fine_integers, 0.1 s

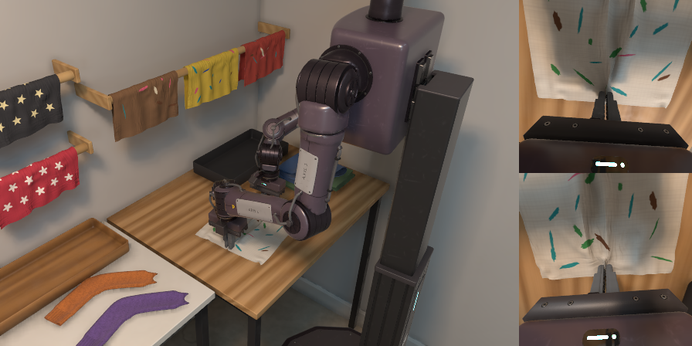R 387 -92 814, 0 9 -100, 100 3 0, 3. L 382 128 814, 0 -8 -100, -100 -2 0, 3. Base. Camera -287 1061 1822, 44 -72 -54, -84 -53 3
38678,-9165,81427,-21429,-22103,-954,296,38178,12778,81428,22031,-21558,886,300,0,0,0

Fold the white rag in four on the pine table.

38607,-9325,81165,-21526,-22010,-943,0,38049,12805,81157,22023,-21529,851,0,-1,10,5
